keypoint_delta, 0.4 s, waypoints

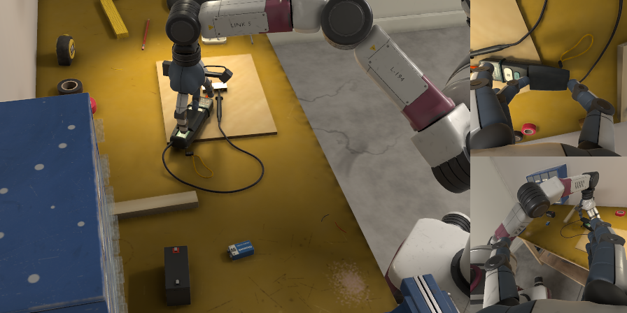R 328 620 1315, -61 23 -75, -73 18 65, 126, tips 0 -75 145, 23 74 147, 0 74 147, -23 74 147. L -91 890 1159, 1 100 0, -26 0 -97, 63, tips 0 41 145, 23 -89 139, 0 -39 147, -23 -88 139. Camera 982, 1 66 75, 100 -1 0

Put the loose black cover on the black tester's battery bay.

R500500500499500500499500500 L486515517498501518498499488t500495499i500500500m500506500r500500500
